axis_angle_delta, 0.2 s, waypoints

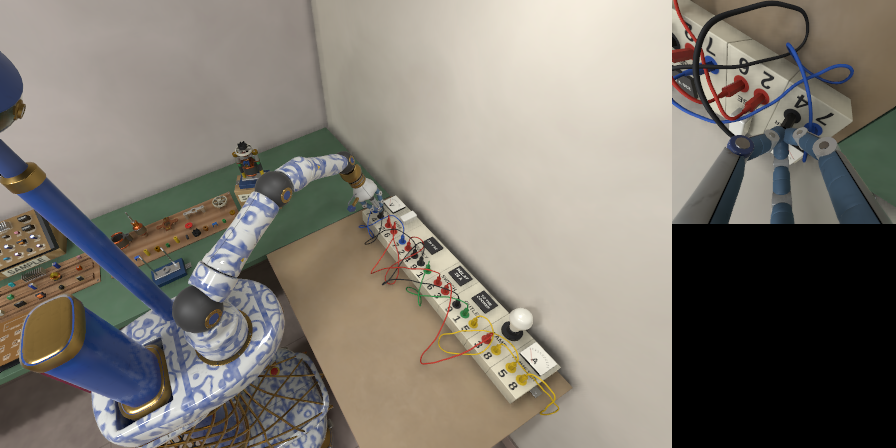R 702 223 103, 38 -24 -89, 11 97 -22, 0, tips 0 -7 148, 4 4 147, -9 1 146. Base. Camera 235 -506 1052, 24 60 -76, 88 -47 -10

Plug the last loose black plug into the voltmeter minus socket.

position: 0.1 -0.1 -0.5; rotation: 0.15 0.99 0.03 0.9; thumb: 0.0 0.9 -0.4; index: -0.7 -0.7 -0.5; middle: 1.1 -0.2 -0.5
base: 0.0 0.0 0.0
